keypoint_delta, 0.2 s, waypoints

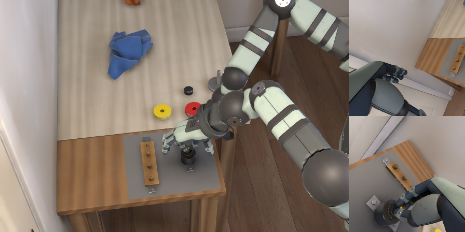R 17 1266 959, -1 100 0, -99 -1 -13, 4, tips 13 30 104, 20 44 105, 5 49 106, -8 35 50. L 16 1009 761, 0 100 0, 97 0 -24, 81, tips 13 10 103, 18 -89 104, 3 -89 105, -11 -90 102. Base. Camera 1327, -1 76 65, 100 2 0

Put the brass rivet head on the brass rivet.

R500501499495500500504500501t500505499i500499500m500497498r500500500 L500500500
